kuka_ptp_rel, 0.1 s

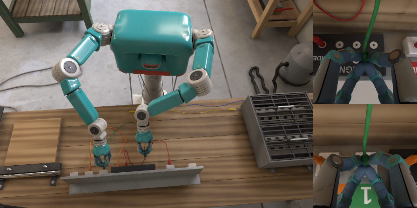R joints 102 41 -121 79 -111 29 -149, 669 -197 907, 63 8 -77, 45 77 45, 6, tips 0 -13 122, 15 0 122, 0 6 118, -5 0 118. L joints 104 18 -102 75 -115 65 -126, 604 7 951, 65 9 -76, -63 62 -47, 6, tips 0 13 121, 14 0 121, 0 -6 117, -5 0 117. Torso joints 429. Base. Camera 911 72 2015, -48 -2 -88, -7 100 1

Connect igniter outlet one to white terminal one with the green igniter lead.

R: PTP_REL {A1 -0.01, A2 -0.18, A3 0.03, A4 -0.27, A5 0.30, A6 0.00, A7 -0.24}
R: GRIP(0.0)
R: SET_thumb({thumb_x 0.0, thumb_y 3.0, thumb_z -2.0})
R: SET_index({index_x -3.0, index_y 0.0, index_z -3.0})
R: SET_middle({middle_x 0.0, middle_y -3.0, middle_z -2.0})
R: SET_ring({ring_x 3.0, ring_y 0.0, ring_z -2.0})
L: GRIP(0.0)
